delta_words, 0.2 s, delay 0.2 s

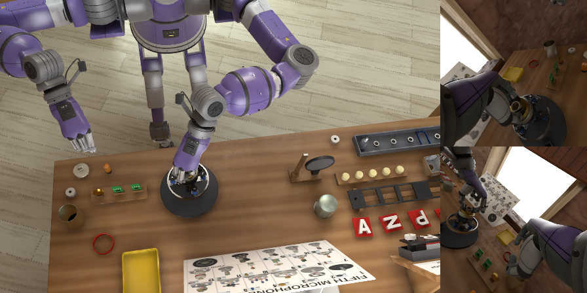R -313 903 472, 10 98 -19, 47 -22 -85, 13, tips 17 27 106, 17 67 108, 6 43 74, -10 40 66. L -65 975 443, 2 100 2, 45 -3 89, 31, tips 15 -23 124, 24 -69 125, 6 -70 125, -10 -42 56. Base. Camera 1147, 2 89 46, 100 -3 0

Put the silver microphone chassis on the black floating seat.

R right 0 open 1t500500500i500499500m500500500r500500500 L left 1 down 9 tipnear 2 close 15t502479494i499511497m500510497r500500501 B500500500
